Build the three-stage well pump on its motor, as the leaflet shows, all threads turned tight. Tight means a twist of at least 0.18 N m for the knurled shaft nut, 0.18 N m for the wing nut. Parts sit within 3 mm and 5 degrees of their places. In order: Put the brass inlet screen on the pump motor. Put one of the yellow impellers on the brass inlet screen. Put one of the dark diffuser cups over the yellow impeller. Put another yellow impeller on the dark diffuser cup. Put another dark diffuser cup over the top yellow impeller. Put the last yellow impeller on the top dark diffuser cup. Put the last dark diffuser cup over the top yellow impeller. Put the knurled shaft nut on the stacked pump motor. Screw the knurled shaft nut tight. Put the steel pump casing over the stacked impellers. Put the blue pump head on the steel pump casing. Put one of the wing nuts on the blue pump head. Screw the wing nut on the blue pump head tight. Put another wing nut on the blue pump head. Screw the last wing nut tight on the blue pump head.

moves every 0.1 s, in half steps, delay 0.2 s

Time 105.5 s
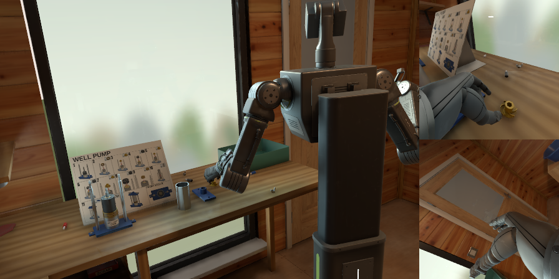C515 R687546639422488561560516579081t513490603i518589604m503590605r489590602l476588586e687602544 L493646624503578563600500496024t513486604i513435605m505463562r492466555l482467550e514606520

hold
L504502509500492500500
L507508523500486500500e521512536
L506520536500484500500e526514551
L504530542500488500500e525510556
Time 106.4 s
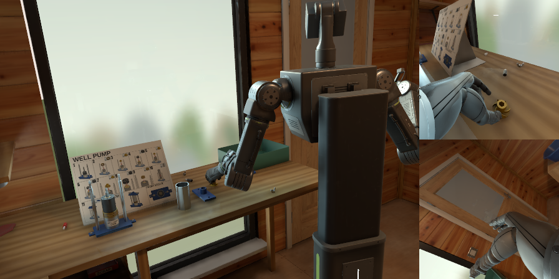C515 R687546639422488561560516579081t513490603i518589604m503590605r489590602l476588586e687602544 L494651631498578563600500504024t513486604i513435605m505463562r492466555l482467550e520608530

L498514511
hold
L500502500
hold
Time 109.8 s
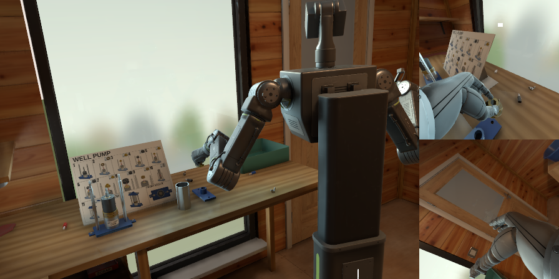C515 R687546639422488561559516579081t513490603i518589604m503590605r489590602l476588586e687602544 L475618612498578563600499504007t513475604i513449605m505462552r492466548l482466543e503598510

L411462391e483436399
L411466391e494438405
L409468392500498502500r500499499e502440411
L409472392e510444418
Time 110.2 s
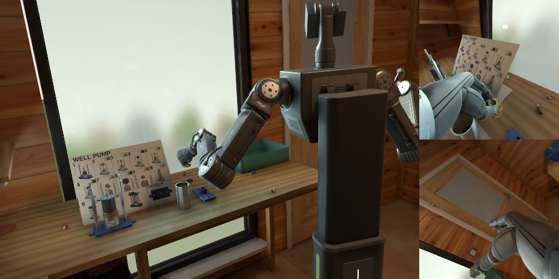C515 R687546638422488561559516579081t513490603i518589604m503590605r489590602l476588586e687602544 L461612594498578563600499504007t513475604i513449605m505462552r491465547l482465543e499588494

L409474392500496502500e512446427
L409474392500494502500e514450435
L407474392500490502500e519466450
L407476392500488500500e525486465
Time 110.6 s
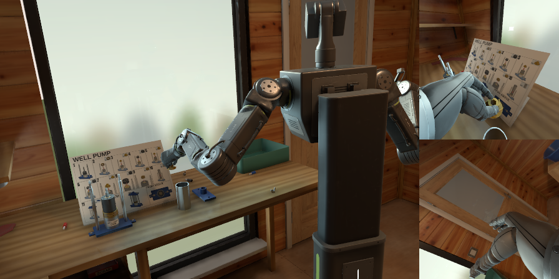C515 R687546638422488561559516579081t513490603i518589604m503590605r489590602l476588586e687602544 L446608577497577563600500505007t513475604i513449605m505462552r491464547l482465543e501578481

L408476394500484500500e529508483
L408478394498482500500e520506489
L406478397499478502500e512510499
L404478397499476502500e503510505
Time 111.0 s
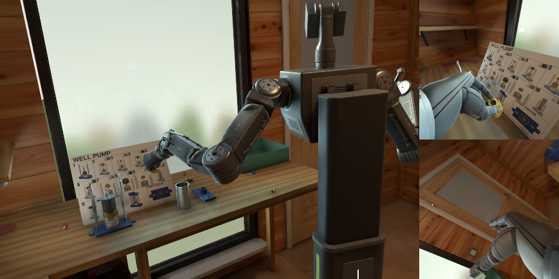C515 R687546638422488561560516579081t513490603i518589604m503590605r489590602l476588586e687602544 L433604562493577563599499511007t513475604i513449605m505462552r491464547l482465543e503576476

L401480402500474500500
L398482405500472500500
L395486412500470500500
L397494428500468500500
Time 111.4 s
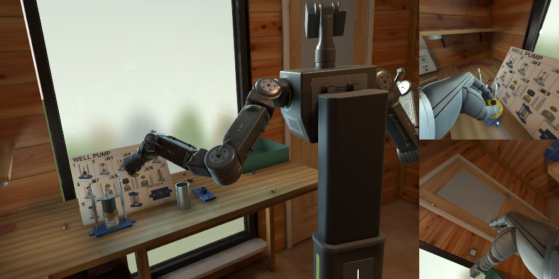C515 R687546638422488561560516579081t513490603i518589604m503590605r489590602l476588586e687602544 L414600543484578561597499525007t513475604i513449605m505462552r491464547l482465543e504577477

L402502449499470502500
L421514479498476500500
L445520503498484500500
L472518511
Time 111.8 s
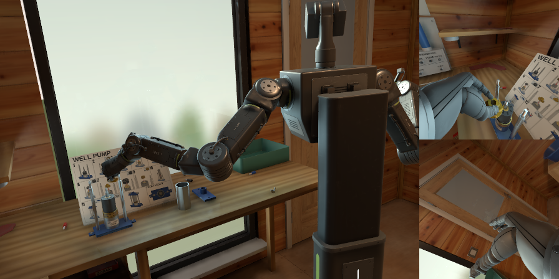C515 R687546638422488561560515579081t513490603i518589604m503590605r489590602l476588586e687602544 L398600533475577558592499540007t513475604i513449605m505462552r491464547l482465543e497576482

Le490498511
Lt502488497i501509498
hold
L500498502
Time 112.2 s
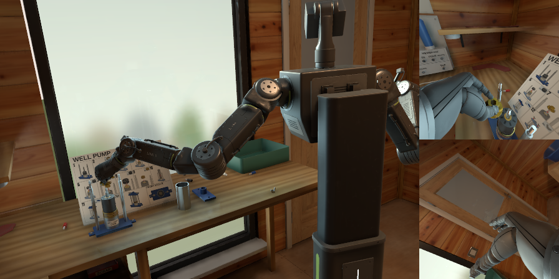C515 R687546638422488561560516579081t513490603i518589604m503590605r489590602l476588586e687602544 L394602534473578557590499543007t513475604i513449605m505462552r491464547l482465543e494576485

L500498502t501490497i501511496
L498500509
L493504522t501492498i502510497
L486508536500502502500t501491497
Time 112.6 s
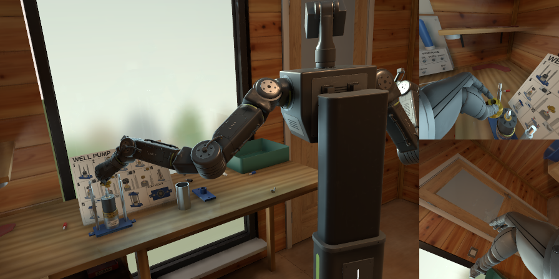C515 R687546638422488561560516579081t513490603i518589604m503590605r489590602l476588586e687602544 L394602535473578557590500544006t513474604i513448605m505462552r491464547l482465543e494575485

L482512545t501490497i502510497
L480518546500504500500
L481524543i501511496
L487528532500502500500
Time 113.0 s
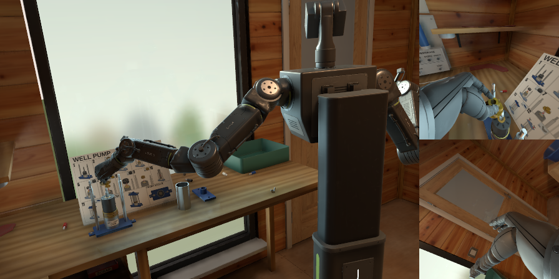C515 R687546638422488561560516579081t513490603i518589604m503590605r489590602l476588586e687602544 L391604541473578557590500543006t513474604i513448605m505462552r491464547l482465543e491576490

L492530520
L500530508
L502530501e499504504
L502528500
